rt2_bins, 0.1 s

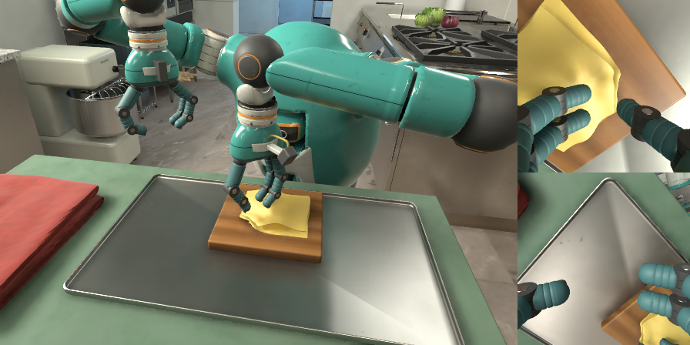R 440 -78 155, -1 0 -100, -94 34 1, 50, tips 0 -34 131, 12 33 132, -12 33 132. L 430 127 73, 0 -1 -100, 93 -36 0, 20, tips 0 19 145, 12 -18 146, -12 -18 146. Camera 865 404 427, -73 -46 -50, -54 84 2

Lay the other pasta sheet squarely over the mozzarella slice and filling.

0 128 128 128 128 128 128 155 128 128 128 128 128 128 128 128 128 128 128 135 128 128 128 194 128 128 128 128 128 128 128 128 128
